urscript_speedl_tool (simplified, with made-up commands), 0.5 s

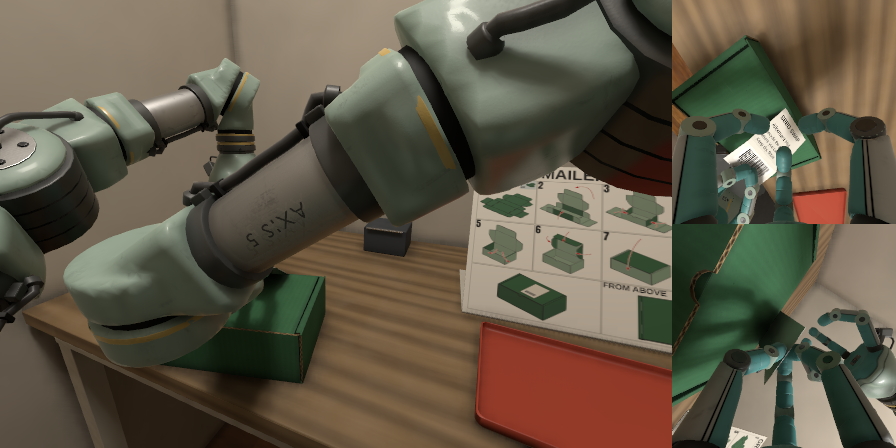R -136 186 381, -9 39 92, -4 -92 39, 0, tips 0 -5 145, 4 5 145, -6 4 145. L -162 177 477, -1 100 0, 16 0 99, 35, tips 0 26 133, 22 -12 133, -22 -13 133. Base. Head 7 17. Camera 1124, 0 30 95, 100 0 0

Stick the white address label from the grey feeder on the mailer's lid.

right: speedl(in_tool([0.008, -0.047, -0.014, 0.00, 0.00, 0.00]), a=5)
right: rq_move(188)
right: set_thumb([0.000, 0.000, 0.000])
right: set_index([0.000, 0.000, 0.000])
right: set_middle([0.000, 0.000, 0.000])
left: speedl(in_tool([-0.063, -0.020, 0.054, 0.00, 0.00, 0.00]), a=5)
left: rq_move(192)
left: set_thumb([0.000, 0.000, 0.000])
left: set_index([0.000, 0.000, 0.000])
left: set_middle([0.000, 0.000, 0.000])
set_base([0.000, 0.000, 0.000])
set_head([0.00, 0.00])
